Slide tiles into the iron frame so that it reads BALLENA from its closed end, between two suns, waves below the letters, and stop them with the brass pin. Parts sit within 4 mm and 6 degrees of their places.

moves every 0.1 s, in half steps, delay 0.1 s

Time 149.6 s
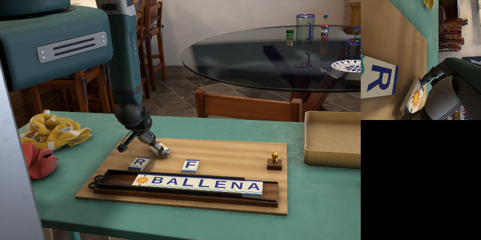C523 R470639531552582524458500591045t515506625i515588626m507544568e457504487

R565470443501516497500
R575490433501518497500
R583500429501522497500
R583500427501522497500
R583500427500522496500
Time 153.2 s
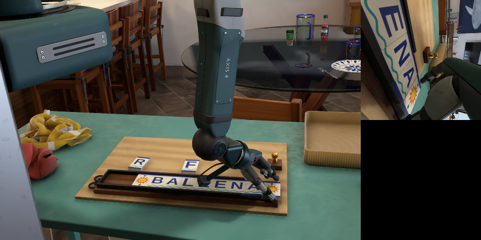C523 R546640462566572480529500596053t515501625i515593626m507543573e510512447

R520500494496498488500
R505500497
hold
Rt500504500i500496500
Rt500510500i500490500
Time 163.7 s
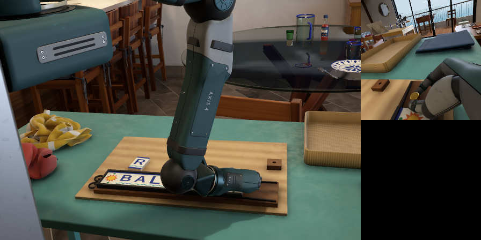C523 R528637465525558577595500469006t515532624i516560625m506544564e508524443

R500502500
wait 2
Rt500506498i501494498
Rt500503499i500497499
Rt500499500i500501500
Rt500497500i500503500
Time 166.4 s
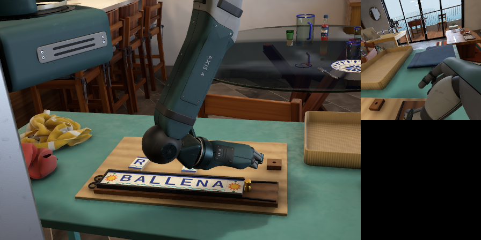C523 R524614453532558575592500461031t515515624i515579625m507543574e515506439

R500500500
hold
hold
hold
hold
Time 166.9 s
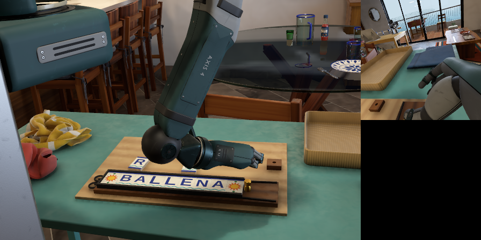C523 R524614453532558575592500461031t515515624i515579625m507543574e515506439

hold
hold
hold
hold
hold
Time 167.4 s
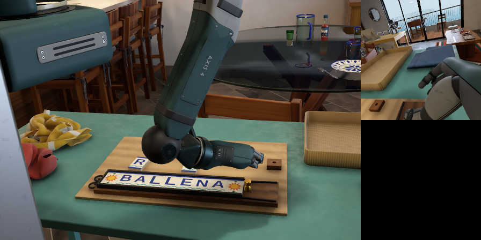C523 R524614453532558575592500461031t515515624i515579625m507543574e515506439

done
